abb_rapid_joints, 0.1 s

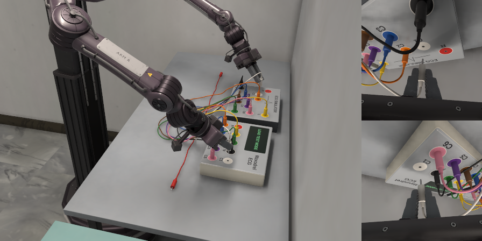R joints 49 38 -76 51 -28 18 45, 639 -219 118, 45 55 -70, -77 63 0, 11. L joints 18 40 -36 74 -22 -15 45, 609 261 117, 66 -26 -71, 36 93 0, 11. Torso joints 912. Base. Camera 888 -1051 751, -37 76 -54, 90 43 0
T_ROB_R: MoveAbsJ [49.0,38.0,-76.3,51.1,-27.8,17.7,44.9], vmax, fine, tool0;
T_ROB_R: g_MoveTo 11.5;
T_ROB_L: MoveAbsJ [17.5,40.1,-36.5,74.1,-22.0,-15.4,45.3], vmax, fine, tool0;
T_ROB_L: g_MoveTo 11.5;
Set_torso [912.2];
Set_base [0.0,0.0,0.0];

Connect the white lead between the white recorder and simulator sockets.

T_ROB_R: MoveAbsJ [48.2,35.2,-76.9,46.2,-26.5,19.5,43.4], vmax, fine, tool0;
T_ROB_R: g_MoveTo 0.1;
T_ROB_L: MoveAbsJ [17.8,38.3,-37.5,70.4,-20.3,-13.5,43.3], vmax, fine, tool0;
T_ROB_L: g_MoveTo 0.3;
